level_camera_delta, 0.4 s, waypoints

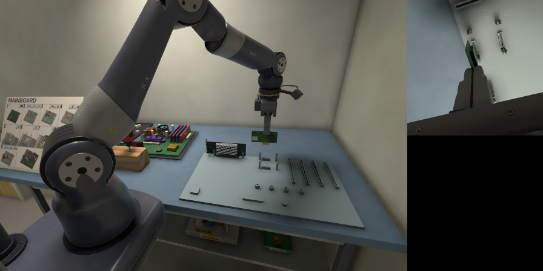R 204 292 635, 0 100 1, -28 1 -96, 1. Base. Camera 424, -3 42 91, 100 7 0

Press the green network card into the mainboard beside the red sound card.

R415466524500500500499 B500500500
